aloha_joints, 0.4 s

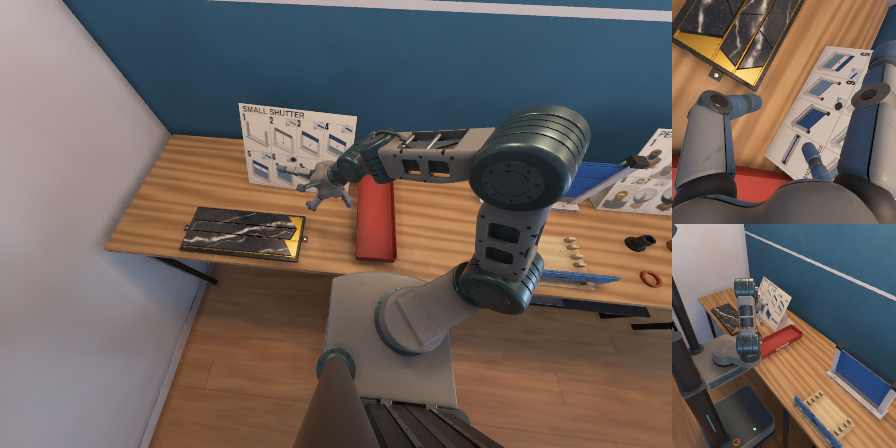R joints 59 -115 20 112 -1 15 67, 423 277 941, 29 46 -84, 95 -23 20, 84, tips 0 -51 158, 124 0 138, 0 51 158, -124 0 138. Torso joints 582. Base. Head 6 63. Camera 3 169 1534, 45 4 -89, 10 -100 0
[1.029, -1.999, 0.354, 1.956, -0.026, 0.255, 1.168, 0.52, 0.000, -0.051, 0.158, 0.124, 0.000, 0.138, 0.000, 0.051, 0.158, -0.124, 0.000, 0.138, 0.582, 0.000, 0.000, 0.000, 0.098, 1.100]

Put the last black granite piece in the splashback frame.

done
